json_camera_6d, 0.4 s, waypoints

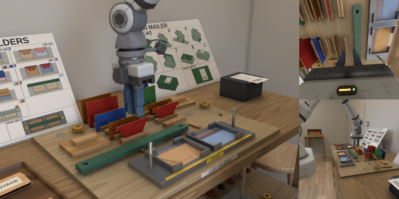R -35 27 750, 6 96 28, 64 18 -75, 22. Base. Camera 1191, -2 -94 -33
{"arm": {"position": [-0.035, 0.027, 0.750], "rotation": [0.766, -0.224, 0.602, 0.640, 0.180, -0.747], "gripper": 0.022}, "base": [0.000, 0.000, 0.000]}

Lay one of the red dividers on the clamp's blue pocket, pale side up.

{"arm": {"position": [-0.044, 0.024, 0.758], "rotation": [0.766, -0.224, 0.603, 0.642, 0.239, -0.728], "gripper": 0.022}, "base": [0.000, 0.000, 0.000]}
